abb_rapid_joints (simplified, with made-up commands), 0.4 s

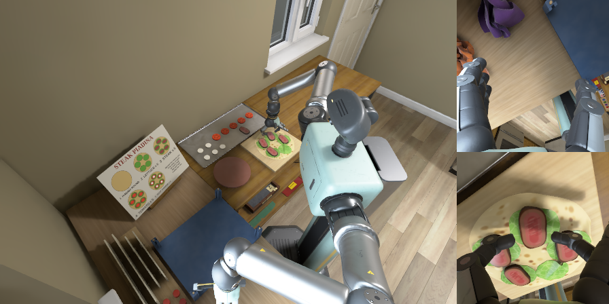R joints 70 119 -105 118 -60 -8 -110, 145 -586 49, -7 -3 -100, -96 -28 8, 49, tips 0 -34 130, 23 103 129, 0 33 132, -23 103 129. L joints -24 130 24 117 -66 29 -129, 450 367 296, 0 0 -100, 0 -100 0, 126, tips 0 76 145, 23 -74 147, 0 -74 147, -23 -74 147. Torso joints 803. Base. Camera 457 542 1216, -2 -64 -77, -100 3 1
T_ROB_R: MoveAbsJ [69.8,118.7,-105.4,117.6,-60.1,-7.9,-110.1], v10, fine, tool0;
T_ROB_R: g_MoveTo 49.2;
T_ROB_R: Set_thumb [0.0,-34.1,129.8];
T_ROB_R: Set_index [23.0,102.8,128.9];
T_ROB_R: Set_middle [0.0,32.8,131.5];
T_ROB_R: Set_ring [-23.0,102.9,128.9];
T_ROB_L: MoveAbsJ [-24.5,130.5,24.4,117.2,-66.3,29.0,-129.2], v10, fine, tool0;
T_ROB_L: g_MoveTo 126.1;
T_ROB_L: Set_thumb [0.0,75.7,144.9];
T_ROB_L: Set_index [23.0,-74.1,146.5];
T_ROB_L: Set_middle [0.0,-74.1,146.5];
T_ROB_L: Set_ring [-23.0,-74.1,146.5];
Set_torso [803.2];
Set_base [0.0,0.0,0.0];

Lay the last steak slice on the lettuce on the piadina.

T_ROB_R: MoveAbsJ [68.8,111.9,-96.7,110.6,-65.0,-3.5,-120.0], v200, fine, tool0;
T_ROB_R: g_MoveTo 49.1;
T_ROB_R: Set_thumb [0.0,-34.6,129.8];
T_ROB_R: Set_index [23.0,103.1,129.3];
T_ROB_R: Set_middle [0.0,33.3,131.4];
T_ROB_R: Set_ring [-23.0,102.3,129.4];
T_ROB_L: MoveAbsJ [-24.1,130.7,24.5,117.0,-66.7,29.6,-129.4], v10, fine, tool0;
Set_torso [798.8];
Set_base [-0.1,0.0,0.0];
